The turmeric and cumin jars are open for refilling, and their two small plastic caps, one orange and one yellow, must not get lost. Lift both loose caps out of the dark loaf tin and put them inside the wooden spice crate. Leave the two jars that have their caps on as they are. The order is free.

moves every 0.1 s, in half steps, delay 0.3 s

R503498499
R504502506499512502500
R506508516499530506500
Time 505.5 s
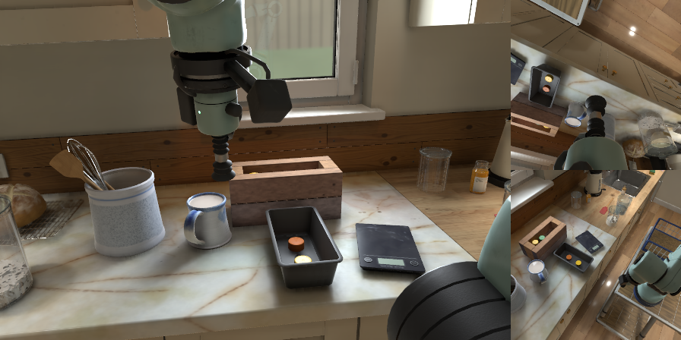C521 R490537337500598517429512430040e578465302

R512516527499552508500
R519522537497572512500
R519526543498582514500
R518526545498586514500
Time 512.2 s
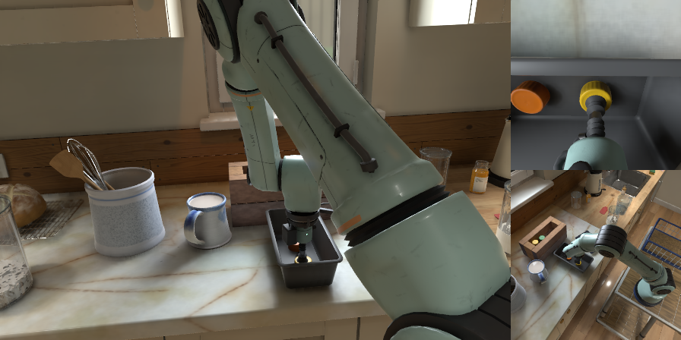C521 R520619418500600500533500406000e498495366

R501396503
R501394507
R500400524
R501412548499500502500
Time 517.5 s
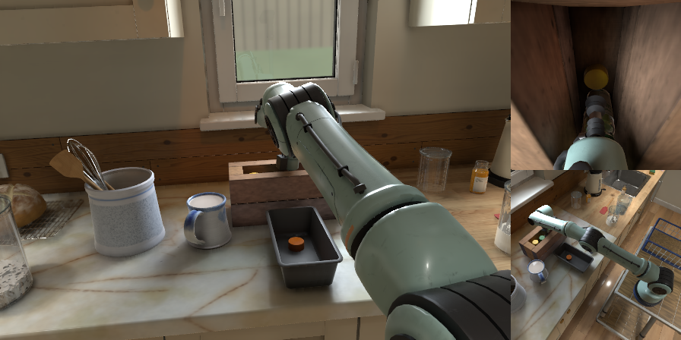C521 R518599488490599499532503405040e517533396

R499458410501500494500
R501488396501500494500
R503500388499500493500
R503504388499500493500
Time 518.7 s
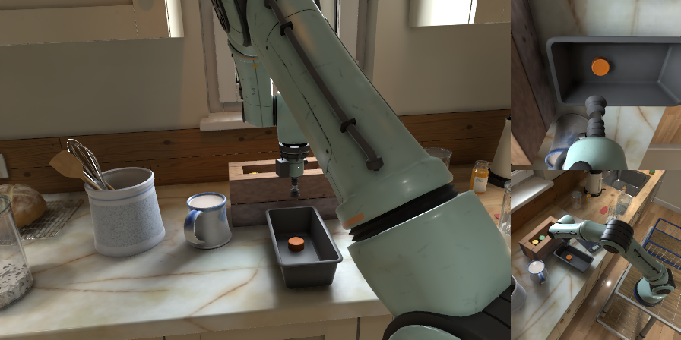C521 R518595439500600500532500405040e500492365

hold
hold
hold
hold
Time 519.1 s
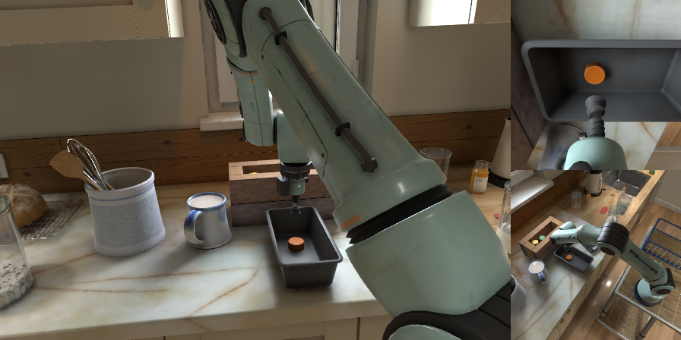C521 R518601438500600500533500405040e500494366

hold
R503496497
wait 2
R503498499
hold
R501506498
R501520498
R503540499
R502562501
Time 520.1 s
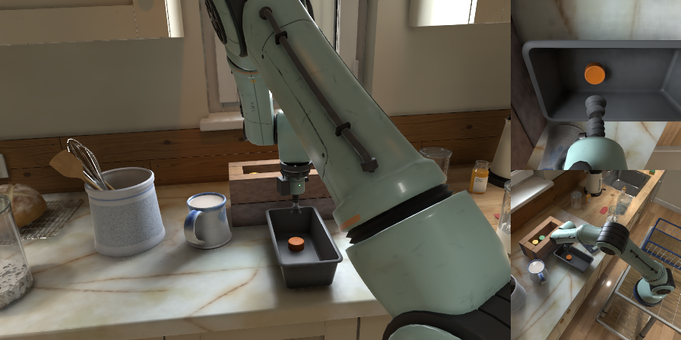C521 R518600438500600500533500405040e500494366

R502564501500500500460
R502550501
R503534499
R503526497
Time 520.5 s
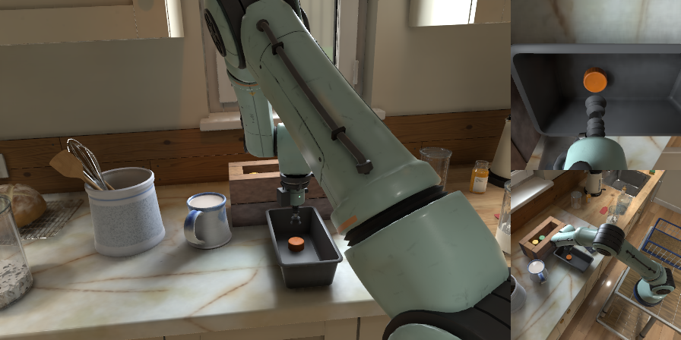C521 R518612438500600499533500405040e498501372

R502516496
R501506498
hold
hold
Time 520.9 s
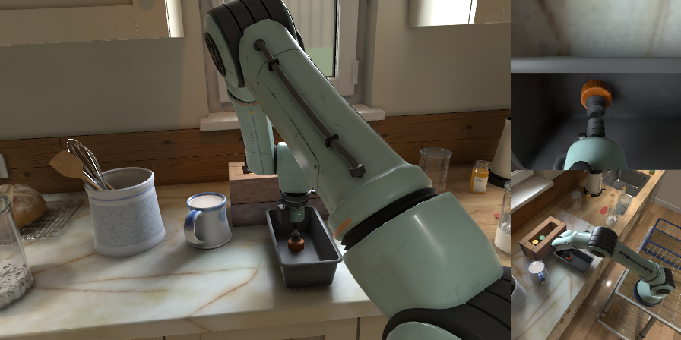C521 R518619438500600499532499405000e498505375

R500486500
R500466500
R503438499
R503414499
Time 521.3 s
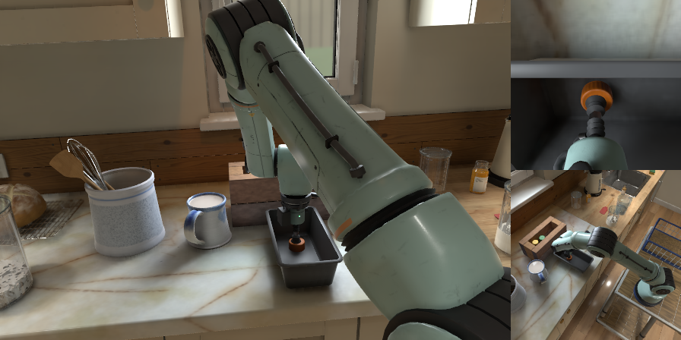C521 R518619438500600500532500405000e498504375

R503402499
R501400503
R506402516500500500500
R509410534
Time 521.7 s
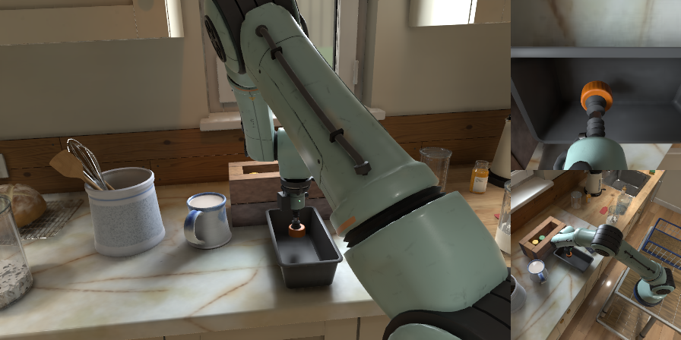C521 R518605438500600500532500405000e499495367

R514428558
R519450578499500502500
R522476590
R523494597501500503500
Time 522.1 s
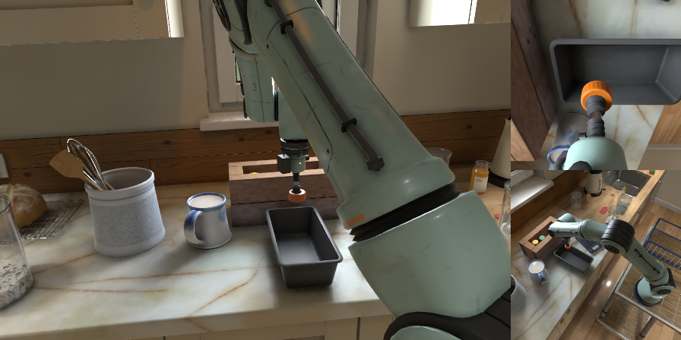C521 R519586442500600500533500405000e502490364

R523502597
R523504597501500503500
R523506597501500503500
R523506593501500503500
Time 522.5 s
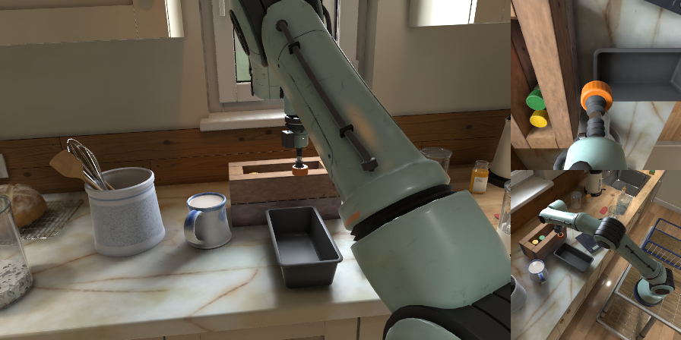C521 R524580465499600499532500405000e509504379

R517504571501500503500
R512502547
R506498522
hold
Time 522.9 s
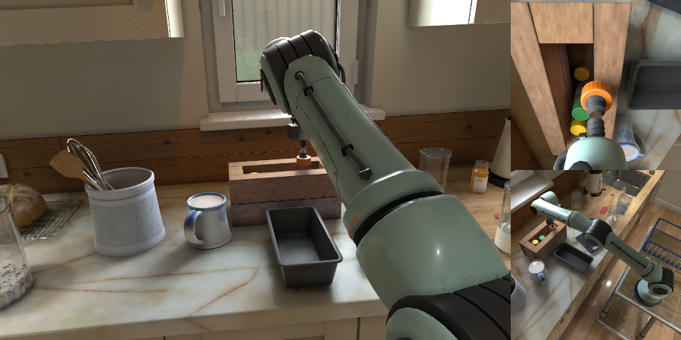C521 R528581485498600499532500405000e519525394

R501498498502500501500
hold
hold
R503496499
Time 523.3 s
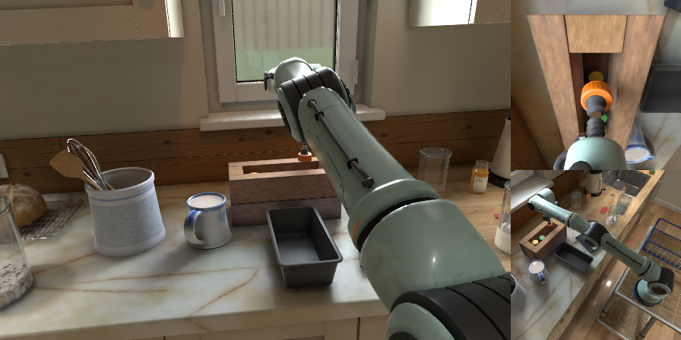C521 R529582489497600499532501405000e522531397

hold
R501504498
R501518498
R503538499
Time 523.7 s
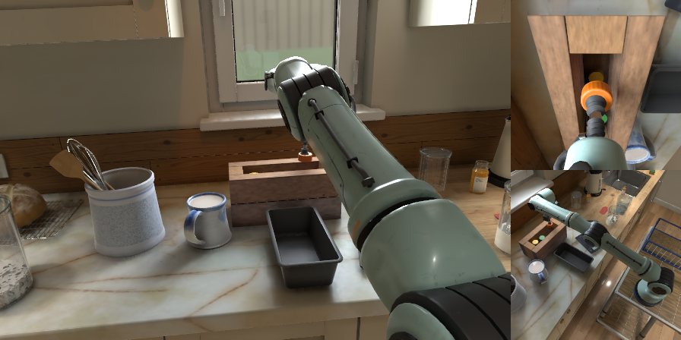C521 R529582490497600500532501405000e522530397

R503560497
R502574496
R501576498
R500574500
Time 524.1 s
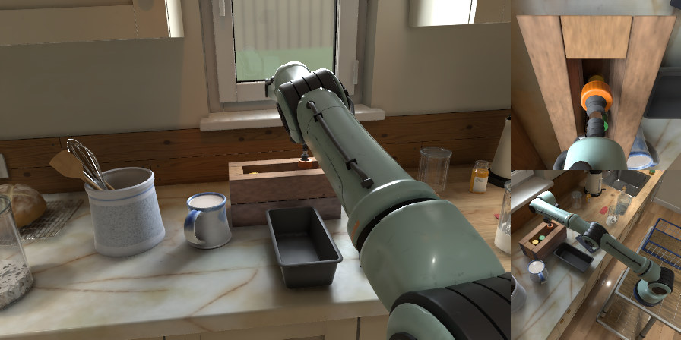C521 R530590489497600500532501405000e521532397

R501572498
R503558499
R503542499
R501530498
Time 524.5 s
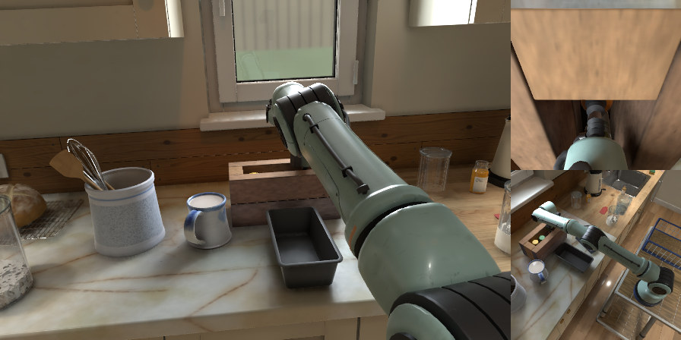C521 R529607489497600500532501405000e520539399

R501524498
R501514498
R503506499
hold
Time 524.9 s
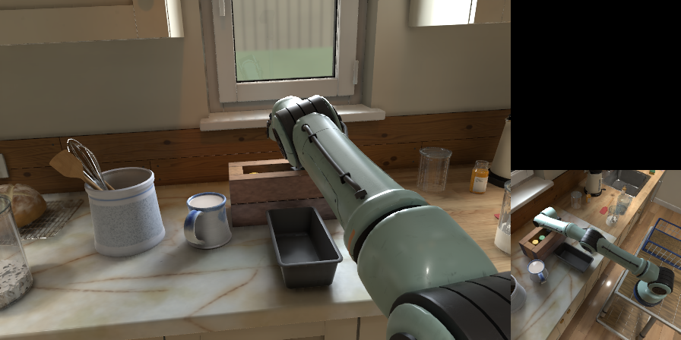C521 R529615489497600500532501405000e520543400

hold
hold
R501498498500500500530
hold
hold
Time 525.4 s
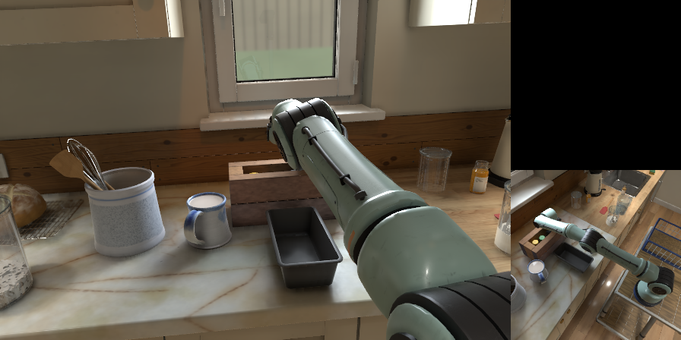C521 R530616489497600500532501405000e520544400

hold
hold
hold
hold
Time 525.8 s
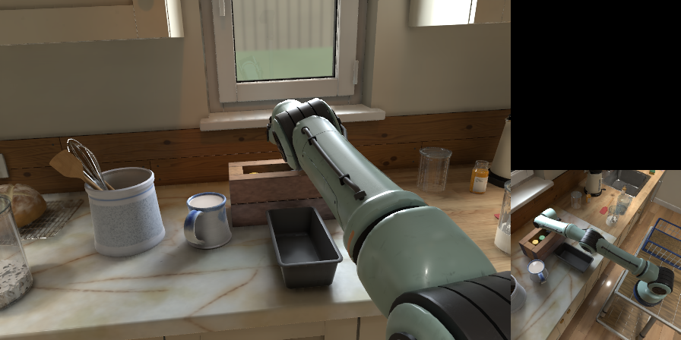C521 R529616490497600500532501405040e520544400

hold
R502488496
R502474496
R501450498
R503424499
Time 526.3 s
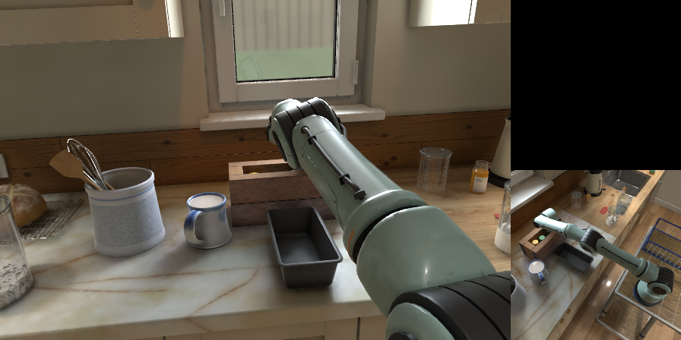C521 R529616489497600500532501405040e520543400

R503406499
R503398499
R502398496506504501500
R501400492519512502500
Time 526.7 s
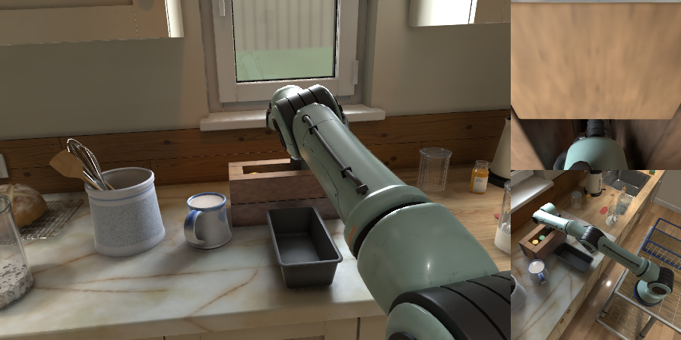C521 R530604489497600500532501405040e520538398

R499410491532520503500
R502428490541528507500
R502442490546530509500e462408436
R505450489548528510500
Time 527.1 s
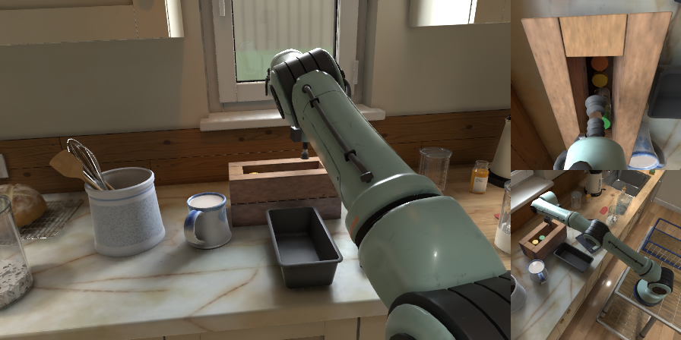C521 R529580489496599514524514404040e517517390

R503454488546528514500
R503454488547528516500
R502454490547526518500
R504454491546524520500
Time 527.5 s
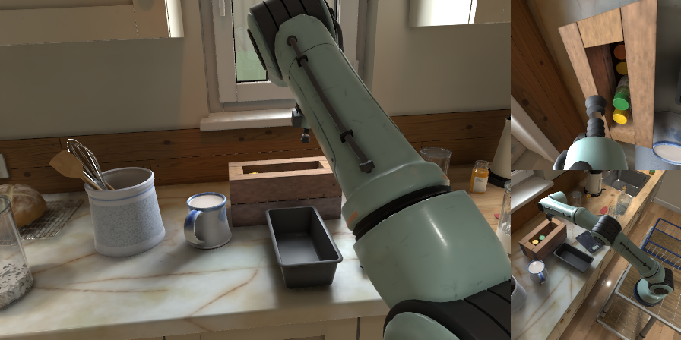C521 R530569487495588548500548412040e511499376

R504458491544520519500
R503466493536516518500
R501476494525510513500
hold
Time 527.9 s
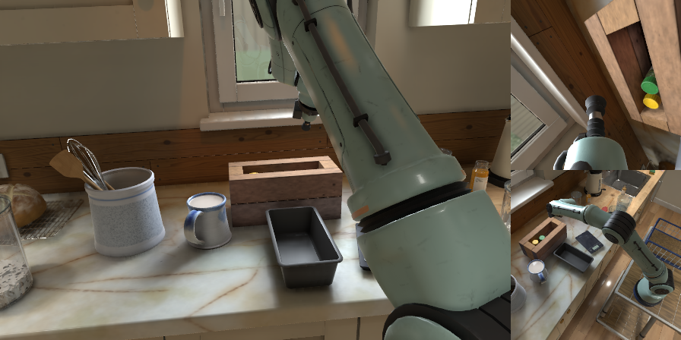C521 R530560485495565576478573436040e514487366

hold
hold
R503496499
hold
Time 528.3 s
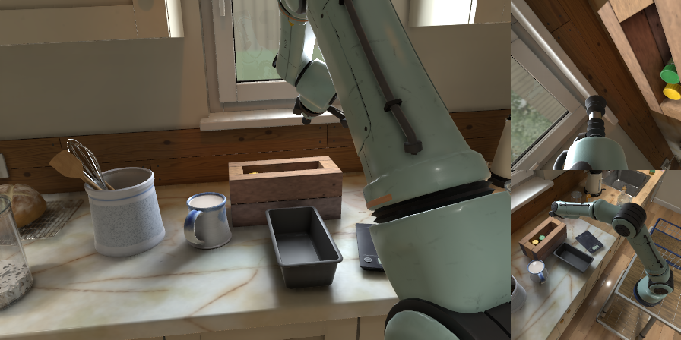C521 R530557484495556583471578445040e519484364

hold
hold
hold
hold
hold
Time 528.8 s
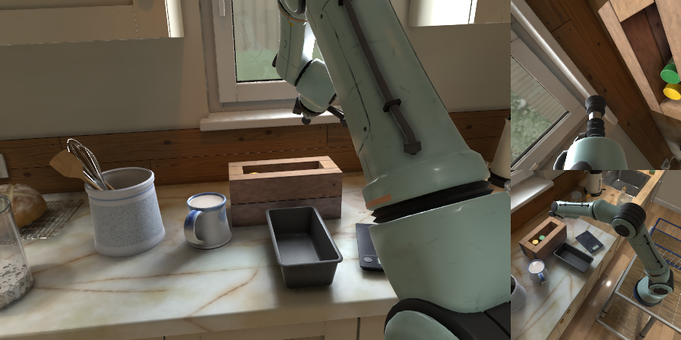C521 R530557485495556582471578445040e519484364

hold
hold
hold
hold
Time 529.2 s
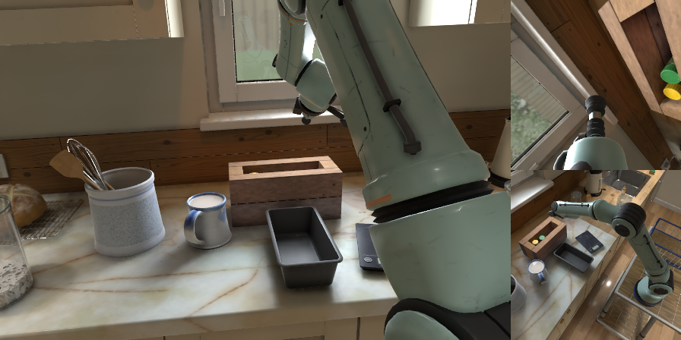C521 R530557485495556582471578445040e519484364

hold
